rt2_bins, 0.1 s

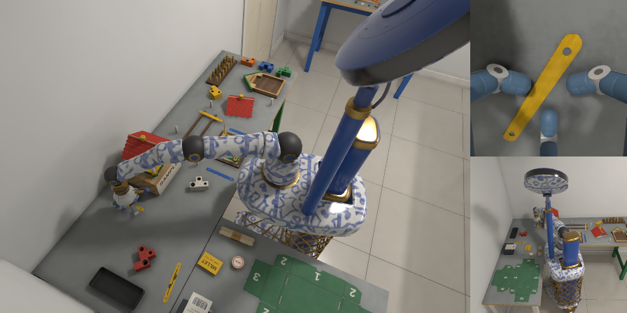R 672 198 4, -1 1 -100, 16 99 1, 36, tips 0 -26 132, 22 13 133, -22 13 132. Base. Camera 148 704 1183, 9 -59 -80, -98 -18 3

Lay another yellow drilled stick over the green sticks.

0 128 128 127 128 128 128 190 128 128 128 128 128 128 128 128 128 128 128 128
